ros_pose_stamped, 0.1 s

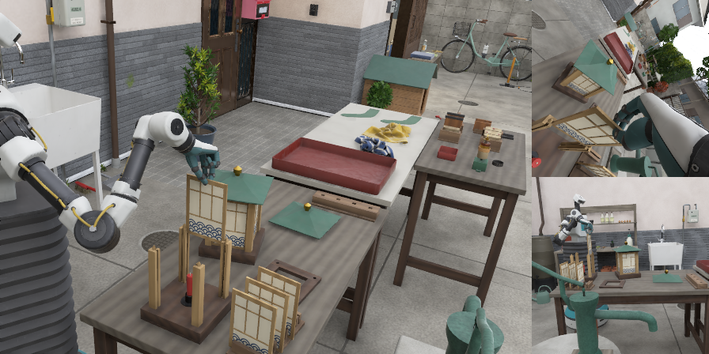R 486 -365 1162, 23 -24 -94, 87 49 8, 0, tips 15 38 124, 25 52 125, 7 53 125, -10 38 60, -21 39 54. Base. Camera -142 -1511 1758, 54 74 -40, 83 -56 8
pose: {position: {x: 0.4859, y: -0.3648, z: 1.1618}, orientation: {x: 0.501, y: 0.849, z: -0.047, w: 0.163}}
gripper: {position: 0.0000}
thumb: {thumb_x: 0.0153, thumb_y: 0.0379, thumb_z: 0.1235}
index: {index_x: 0.0246, index_y: 0.0523, index_z: 0.1248}
middle: {middle_x: 0.0071, middle_y: 0.0531, middle_z: 0.1246}
ring: {ring_x: -0.0097, ring_y: 0.0381, ring_z: 0.0595}
little: {little_x: -0.0207, little_y: 0.0392, little_z: 0.0544}
base: {forward: 0.0000, left: 0.0000, turn_left: 0.000}

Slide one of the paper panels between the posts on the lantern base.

pose: {position: {x: 0.4865, y: -0.3653, z: 1.1317}, orientation: {x: 0.503, y: 0.848, z: -0.047, w: 0.160}}
thumb: {thumb_x: 0.0182, thumb_y: 0.0604, thumb_z: 0.1135}
index: {index_x: 0.0214, index_y: 0.0422, index_z: 0.1207}
middle: {middle_x: 0.0055, middle_y: 0.0423, middle_z: 0.1185}
ring: {ring_x: -0.0099, ring_y: 0.0379, ring_z: 0.0591}
little: {little_x: -0.0200, little_y: 0.0394, little_z: 0.0550}
base: {forward: -0.0001, left: -0.0001, turn_left: 0.000}
